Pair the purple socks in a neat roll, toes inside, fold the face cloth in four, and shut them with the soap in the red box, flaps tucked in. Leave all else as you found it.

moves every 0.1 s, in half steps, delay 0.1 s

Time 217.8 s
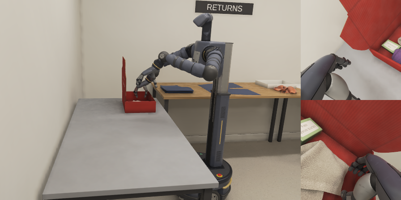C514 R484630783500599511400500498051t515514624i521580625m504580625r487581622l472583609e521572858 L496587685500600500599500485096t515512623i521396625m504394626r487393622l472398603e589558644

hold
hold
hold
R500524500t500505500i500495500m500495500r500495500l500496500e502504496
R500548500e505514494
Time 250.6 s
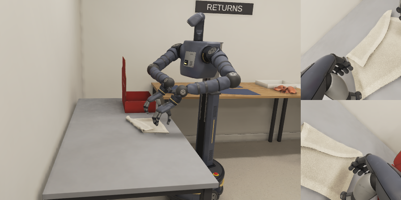C514 R509631677500600500401499483056t515511624i521583625m504582625r487583622l472584609e508572757 L520631626500600500599500516056t515489624i521418625m504418625r487417621l472416609e621566638

hold
hold
R498526502500498500500t500505500i500496500m500496500r500496500l500494500 L508526505500496500500t500496500i500504500m500504500r500504500l500504500
R496552504500494500500i500495500m500495500r500495500l500493500e513540513 L513550509500492500500t500495500i500505500m500505500r500505500
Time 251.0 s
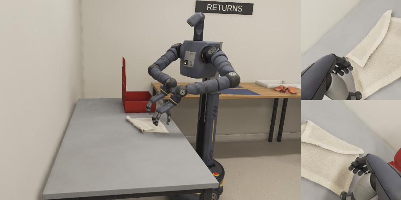C514 R511631677500600500401500483056t515511624i521583625m504582625r487583622l472584609e508572757 L520631626500600500599500516056t515489624i521418625m504418625r487417621l472416609e621566638

R498554504t500505500i500495500m500495500r500495500l500493500e517542513 L509552507t500495500i500505500m500505500r500505500l500504500
R498540502t500504500i500495500m500495500r500495500l500493500 L502540504t500496500i500505500m500505500r500505500l500504500
R500520500t500504500i500495500m500495500r500495500l501494500 L500522500t500496500i500505500m500505500r500505500l500504500
R500506500t500504500i500495500m500495500r500495500l501494500 Lt500496500i500505500m500505500r500505500l500504500
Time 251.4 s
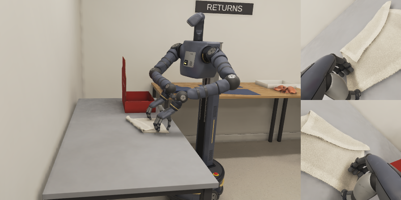C514 R511641677500600500402500481045t515517624i521577625m504577625r487577622l472576609e511579759 L521641627500600500598500519045t515484624i521423625m504424625r487423621l472421609e621570639

Rt500504500i500495500m500495500r500495500l500495500 Lt500496500i500505500m500505500r500505500l500504500
Rt500504500i500495500m500495500r500495500l500495500 L502506500t500496500i500505500m500505500r500505500l500504500
Rt500504500i500495500m500495500r500495500l500495500 Lt500496500i500505500m500505500r500505500l500505500
Rt500505500i500494500m500495500r500495500l500495500 Lt500495500i500505500m500504500r500505500l500505500
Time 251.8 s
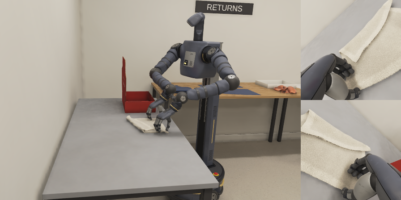C514 R511641677499600500402499481036t515521624i521572626m504571625r487571622l472569609e512579759 L521641627499600500598501519035t515479624i521429625m504429625r487429621l472426609e621570639

Rt500505500i500494500m500495500r500495500l500496500 Lt500495500i500505500m500504500r500505500l500505500
Rt500505500i500494500m500496500r500495500l500496500 Lt500495500i500505500m500504501r500505500l500505500
Rt500505500i500494500m500496500r500495500l500496500 Lt499495500i500505500m500504501r500505500l500505500
Rt500505500i500493500m500496501r500495500l500496500 Lt499495500i500506500m500505500r500505500l500506500
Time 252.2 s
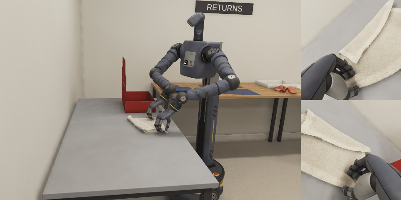C514 R511641677499600499402499481025t515526625i521567626m504565625r487565622l472563609e512579759 L521641627499600500598501519025t516474625i521434626m504434625r487435621l472432609e621570639

Rt500505500i500493500m500496501r500495500l500496500 Lt500495500i500506500m500505500r500505500l500506500
Rt500505500i500493499m500495500r500495500l500496500 Lt500495500i500506500m500505500r500505500l501506500
Rt500506500i500492499m500494500r500495500l500496500 Lt500495500i500507500m500505500r500505500l501506500
Rt499506500i500493500m500494500r500495500l500496500 Lt500494500i500507500m500505500r500505500l500506500
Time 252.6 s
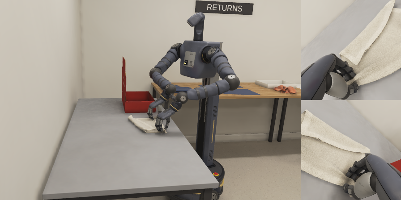C514 R511641677499600499402499481014t516531625i521560626m504561626r487558622l472558609e512579759 L521641627499600500598501519014t515469625i521440626m504440625r487442622l472440609e621570639

Rt499506500i500494500m500495500r500495500l500495500 Lt500494499i500508499m500505500r500505500l500506500
Rt499507499i500493499m500494500r500494500l500495500 Lt500493500i500509499m500505500r500505500l500506500
Rt499508499i500492498m500494499r500494500l501495500 Lt500493499i500504499m500505500r500505500l500506500
Rt499504499i500497499m500494499r500495500 Lt500497499m500506500r500505500
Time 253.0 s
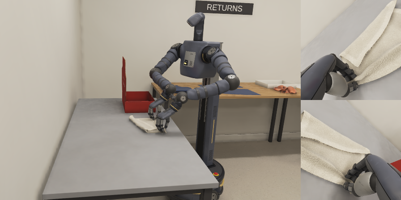C514 R511641677499600499402499481006t516534626i521554626m504555626r487552622l472552609e512579759 L521641627499600500598501519006t515466625i521444627m504445626r487448622l472447610e621570639

Rt500512497i499493498m500497499 Lm500506499r500504500
R502506502t501523492i498487495m501494497 L502506500t500489497i499507498m500502498
R502494502t502533486i498482492m501491495 L502494500t501478493i499512496m500504497
R500478502t503534485i498481492 L502476500t503468488i498517493m501506496
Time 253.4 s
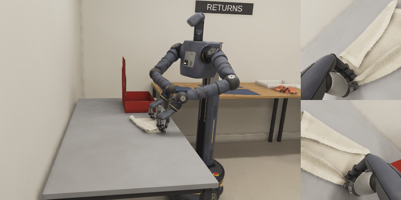C514 R511641677500600499402499481004t516534626i521553626m504553626r487547622l473549609e512579759 L521641627499600500598501519005t515467625i521445626m504449626r487452622l472451610e621570639

R498454500 L502454500t504466486i498520492m501508496
R500442500i496482492 L502442502
R502462502t502534485m500491495 L500460500
L498486500m501510495
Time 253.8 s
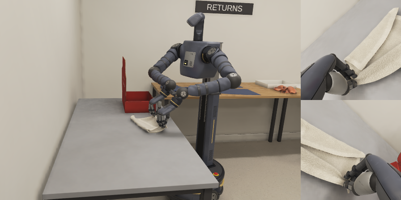C514 R511633677500600500402500481001t517536626i524551626m504553626r487547622l473549609e509576759 L522633627500600500598500520000t515461625i525446627m504446626r487453622l472451610e623566638

R500500500 Lm501511495
Rt502534485i496481492m501490496
Lt503468486m500512495
hold
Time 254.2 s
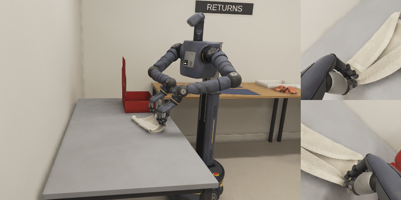C514 R511631677500600500402500481000t517537626i523552626m503552625r487547622l473549609e509576759 L521631627500600500598500519000t515461625i526448626m505446626r487453622l472451610e623566638

Li493518492
Lt503468485i493519492
Lm501512494
Li496522491
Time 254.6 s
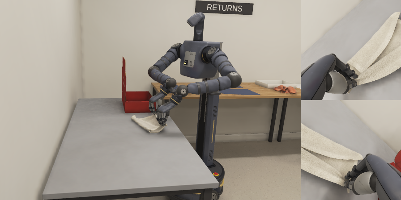C514 R511631677500600500402500481000t516536626i522552626m503551626r487547622l473549609e509576759 L521631627500600500598500519000t514460625i523445627m503446627r487453622l472451610e623566638

hold
hold
hold
hold
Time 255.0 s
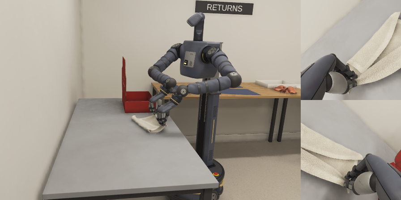C514 R511631677500600500402500481000t516536626i522552626m503551626r487547622l473549609e509576759 L521631627500600500598500519000t515460625i524446627m503447627r487453622l472451610e623566638

R498458502498496506500e484478501 L498456502500500504500
R498414506495494510500e470462502 L498414502501500510500
R501398508493494513500e470458502 L496398504501500512500
R503400508493492513500e474460502 L497400506501500510500
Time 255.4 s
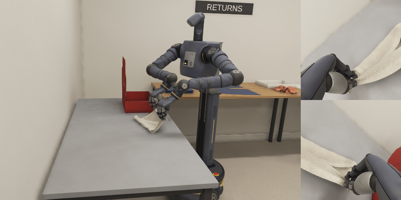C514 R511619678495600497403494478000t516537626i522552626m503552626r487547622l473549609e505572759 L521619627495600501598505519000t515460625i524446627m503447627r487453622l472451610e625562637

R507402507493492513500e474444498 L502400506501500510500
R511406511493492513500e472426496 L509404509503500512500
R521408516493492513500e475416494 L517406515503502512500
R530408522493492513500i497480491e483416493 L526410520501502512500
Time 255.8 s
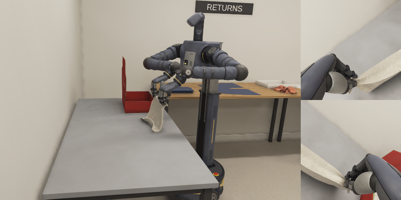C514 R512598680485598491405483472000t516537626i522552626m503552626r487547622l473549609e499559759 L522598629487599502597513519000t515460625i524446627m503447627r487453622l472451610e631554636

R536416523493492511500e490422495 L532416519501500512500m502512494
R540428523495492510500e496428494 L536428519503500512500
R546450520497492510500e507440487 L544450518501500510500
R549472516497492508500e515466483 L547470516499500508500
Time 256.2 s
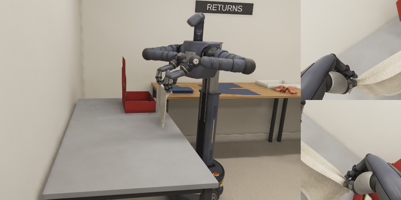C514 R520580684477596484409473468000t517537626i523552626m503552626r487547622l473549609e497542758 L529580633478597502596521519000t515460625i524446627m503447627r487453622l472451610e641545637

R531488510e509490489 L531488512
R510496503e506498496 L510498503
hold
R496502498
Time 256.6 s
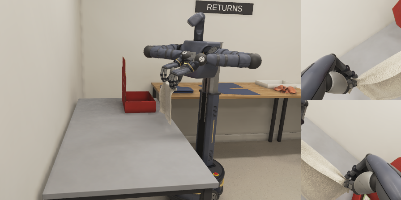C514 R526578686475595483411471466000t517537626i523553626m503552626r487547622l473549609e499537755 L534578635475597502595524519000t515460625i524447627m503447627r487453622l472451610e649537640

hold
hold
L502498502
R502500502 L502498502
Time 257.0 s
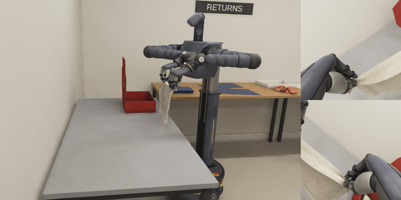C514 R526578686475595483411471466000t517537626i523553626m503552626r487547622l473549609e499537755 L534578635475597502595524519000t515460625i524447627m503447627r487453622l472451610e649538640

hold
hold
hold
hold
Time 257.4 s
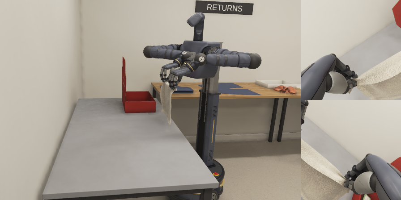C514 R526578686475595483411471466000t517537626i523553626m503552626r487547622l473549609e499537755 L534578635476597502595524519000t515460625i524447627m503447627r487453622l472451610e649537641

hold
hold
hold
hold
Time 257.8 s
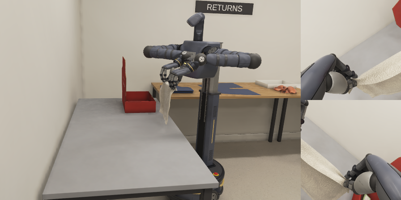C514 R526578686475595483411471466000t517537626i523553626m503552626r487547622l473549609e499537755 L534578635476597502595524519000t515460625i524447627m503447627r487453622l472451610e649537641

hold
hold
hold
hold
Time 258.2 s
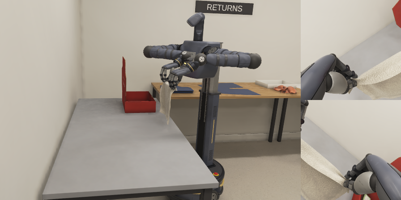C514 R526578686475595483411471466000t517537626i523553626m503552626r487547622l473549609e499537755 L534578635476597502595524519000t515460625i524447627m503447627r487453622l472451610e649537641

hold
hold
hold
hold
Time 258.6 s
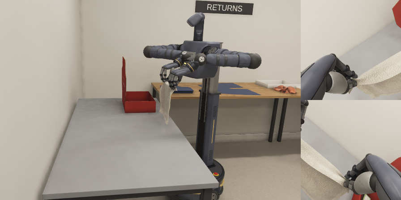C514 R526578686475595483411471466000t517537626i523553626m503552626r487547622l473549609e499537755 L534578635476597502595524519000t515460625i524447627m503447627r487453622l472451610e649537641

hold
hold
R504526502502500498500 L504520502502504498500
R506550502502500494500 L506542502502506496500
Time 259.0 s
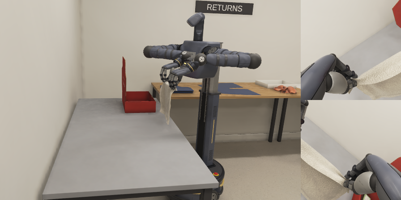C514 R526578686475595483411471466000t517537626i523553626m503552626r487547622l473549609e499537755 L534578635476597502595524519000t515460625i524447627m503447627r487453622l472451610e649537641

R492556499502500494500 L492548497502504494500
R471550494503502494500 L471546494502502494500
R449546492503502494500e482516522 L451546492502502494500
R439544491502502494500e478526528 L437544491500500494500
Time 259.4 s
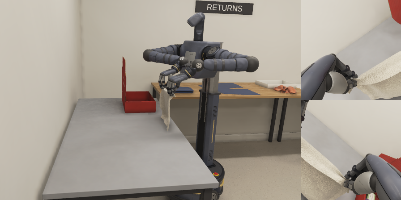C514 R523590685480597485409476466000t517537626i523552626m503552626r487547622l473549609e498544757 L531589635480598504597519516000t515460625i524447627m503447627r487453622l472451610e645542639

R431542490502504494500e480540530 L431542490500500494500
R429544490502506494500e482542530 L429542490500500494500e423552490
R429546490502506496500e488552531 L429548488500500494500
R429550488502504496500 L429554488502500494500
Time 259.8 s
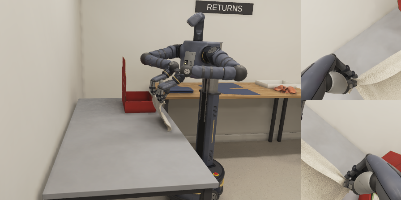C514 R510599683484598487407481468000t517537626i523552626m503552626r487547622l473549609e494551763 L518597633484599505598515515000t515460625i524447627m503447627r487453622l472451610e629555636

R429554490502504494500 L431560490502498494500
R431556490500506494500 L433562489500498494500
R435558489501506492500 L435562489500500494500
R437558489503506490500 L437560489500500494500
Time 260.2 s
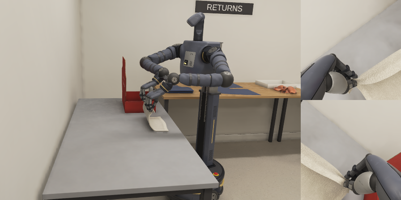C514 R492613681488599490405486472000t517537626i523552626m503552626r487547622l473549609e492559768 L501612630490599506598509516000t515460625i524447627m503447627r487453622l472451610e611565637

R439558491501506488500e504516502 L441560491500500494500
R447558490501506488500 L447558492500500494500
R467552495503506488500 L467550495499500492500
R496544498503506488500 L494544498501500490500
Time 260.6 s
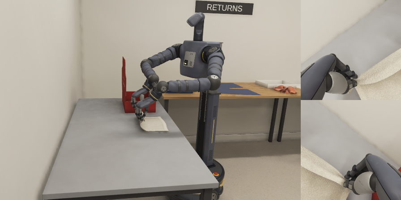C514 R480626679497600492403496477000t517537626i523552626m503552626r487547622l473549609e494564768 L488625628496600507599503516000t515461625i524447627m503447627r487453622l472451610e594571642

R526528504501506488500 L526530504501498490500
R553516508501504488500 L551518510501498490500
R563512509503504488500 L561512509501500488500
R561516511503502488500e508512497 L561514509503500488500e541490487
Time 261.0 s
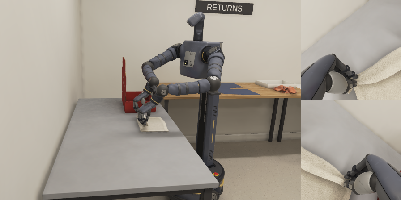C514 R487632680507600494402506480000t517537626i523552626m503551626r487547622l473549609e496568767 L496632629504600508599495516000t515461625i524447627m503447627r487453622l472451610e594573642

R555520510503502490500e508510497 L557520509503500488500
R549522508503502490500 L549522508501500490500
R531514506502502494500 L529514506502500494500
hold
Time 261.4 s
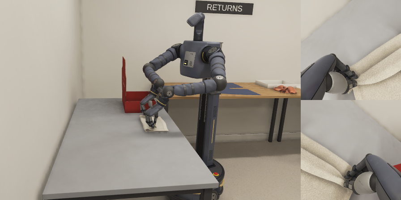C514 R499636682514599496403514482000t517537626i523552626m503551626r487547622l473549609e499571766 L507636631512599509598487516000t515461625i524447626m503447627r487453622l472451610e603572640

R500500502
R498500500500500498500
L500498500
hold
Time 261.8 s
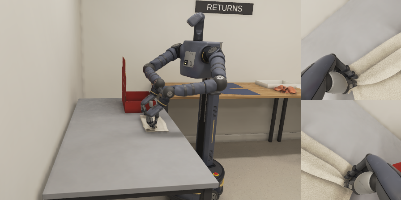C514 R499636682515599496403514482000t517537626i523552626m503551626r487547622l473549609e499572767 L508636631512599509598486516000t515461625i524447626m503447627r487453622l472451610e603572640

R502500502 L502500500
R512502503 L510502503500500498500
R522506504500502500500 L520506504
R527506506 L524506504500500498500
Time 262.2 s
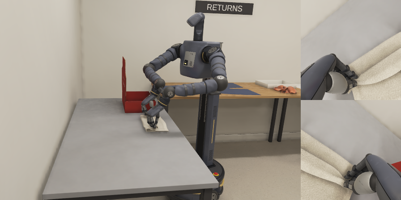C514 R501637682515599495403514483000t517537626i523552626m503551626r487547622l473549609e499572767 L509636631513599509598486516000t515461625i524447626m503447627r487453622l472451610e604572640

R527506506500502498500 L526506504
R526506504 L524506504502500498500
R524506504 L522506504
R516504503 L514504503500500498500
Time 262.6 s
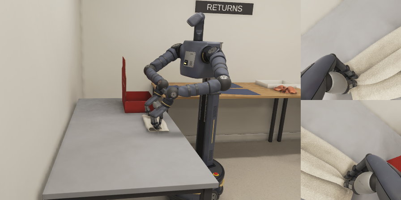C514 R507638683516599495402515484000t517537626i523552626m503551626r487547622l473549609e500574766 L515638632514599510598485516000t515461625i524447626m503447627r487453622l472451610e609571639

R506502502502500498500
L500500500
R500500500500500500500
hold
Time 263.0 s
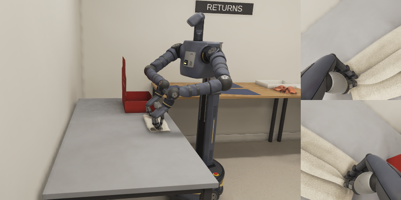C514 R508639683517598496403516484000t517537626i523552626m503551626r487547622l473549609e501575766 L516638632515598509597484516000t515461625i524447626m503447627r487453622l472451610e610571639

hold
hold
R498500500 L498500500
hold
hold
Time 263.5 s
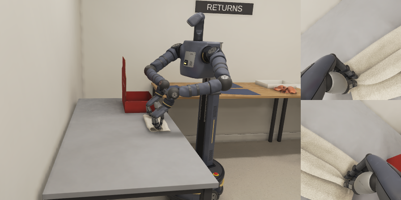C514 R508639683516599496403516484000t517537626i523552626m503551626r487547622l473549609e501575766 L516638632515598509597484516000t515461625i524447626m503447627r487453622l472451610e610571639

L500500500
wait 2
R504500502t502529487i497485493m502494496r500503500l499503501 L506500502t503472488i496516494m502508496r500497500l499497500
R510500503t500508495i499504500m501508499r499511501l497511502 L512500501t501493496i498498500m501493499r499488501l497486502
R516498503t499484499i500519501m501522501r499527501l498529501 L514498503t500518500i500478501m501482500r498472501l499472501
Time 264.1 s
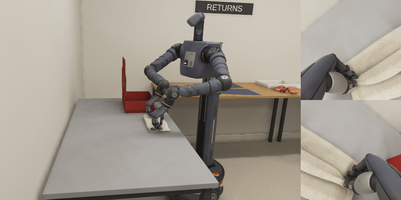C514 R508639683517599496403516484000t516537626i522552626m503552626r487548622l473550609e501575766 L516638632515598509597484516000t515461625i523447627m503447627r487452622l472451609e611571639

R516494503t499474499i499526499m500525500r499529501l501530500 L516494503t500528500i499473499m500477500r500474500l501472500
R516490503t499472500i498524497m500520499r501519499 L516490503t500529499i498475496m500482499
R514484503t499485500i499514498m500512499r501510498l502509498e498490496 L514484503500502502500t500515499i499488497m500487499r502490499l502490498
R512466501500494506500t500496500i500505500m500505500r501505499l501503499e492478495 L512466503498508506500t500504499r501494499
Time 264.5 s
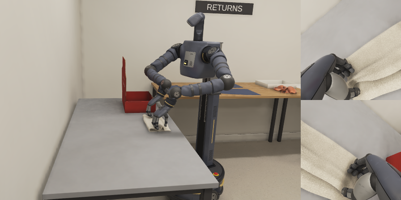C514 R512638684516599496403516484045t515516624i521577626m504577625r486577623l472581610e502575766 L520637633514599509597484516045t515484625i521422626m504425626r487424622l471421610e614570639

R508452501501486512500e488474495 L508452503495514510500
R504458500503478518500t500501500i500499500e494490498 L502456502491522515500i500501501m500499500
R500470498504472520500i500499500e498500502 L496470502491526517500
R503482494503470516500e498504506 L490482505493530515500
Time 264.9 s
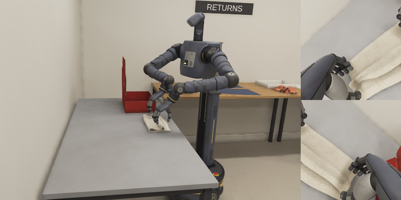C514 R513629684508600498404508474055t515512624i521582626m504582625r487581622l473584609e500572765 L521629633507600504600492506054t515488624i521418625m504419625r488419621l472417609e620566637

R505490492501468510500e497508510 L487490507497534510500
R509498489500464504500e493504513 L481496512498536504500
R511500489500464502500 L479500514500536500500
R513502489500464500500 L477502514500536500500
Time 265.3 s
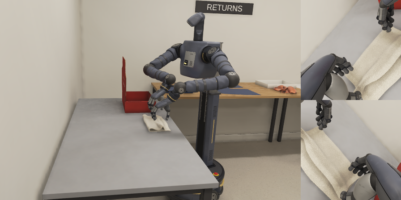C514 R515627682500600500413500451054t515512624i521581625m504582625r487582622l473584609e499573767 L518626634500600500598500481054t515488624i521419626m504419625r488419621l472416609e619566637

R515502487500464498500e495516516 L477502514500536500500
R515502487500464500500e497518516 L479502514500536500500
R515502487498464500500e493502511 L479502514500536500500
R513502487498464500500 L477502514500536500500
